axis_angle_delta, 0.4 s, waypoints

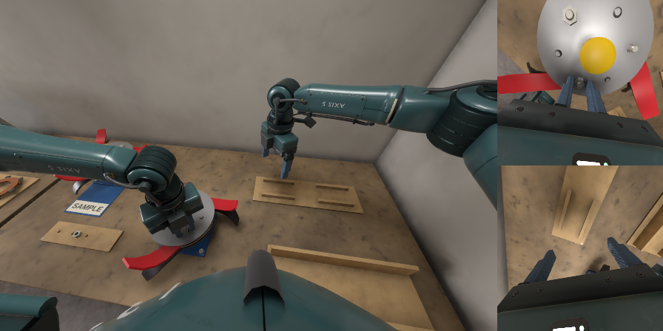R 511 -51 166, 0 1 -100, -87 -49 0, 98. L 308 177 117, 0 1 -100, 61 -79 0, 24. Base. Camera 112 5 527, 73 4 -68, 6 -100 0

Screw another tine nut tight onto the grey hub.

right position: 0.0 0.0 0.0
left position: -0.1 0.0 0.0; rotation: 0.00 -0.01 1.00 53.8
